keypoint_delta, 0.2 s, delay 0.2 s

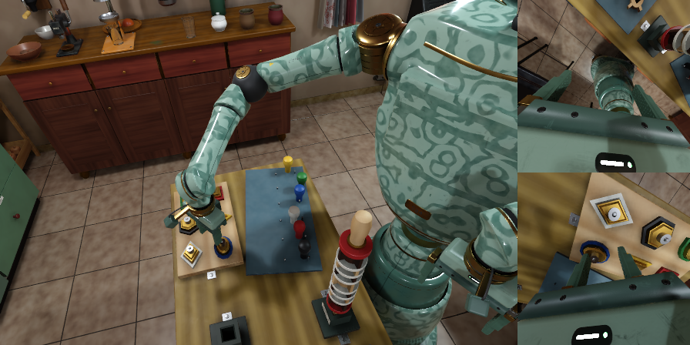R -176 726 495, -1 100 1, -76 -1 65, 50. L 325 590 242, -3 100 -2, -63 0 78, 110. Base. Camera 810, -4 70 71, 100 6 0

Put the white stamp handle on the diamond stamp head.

R595491537518498543484500454 L500500500 B500500500
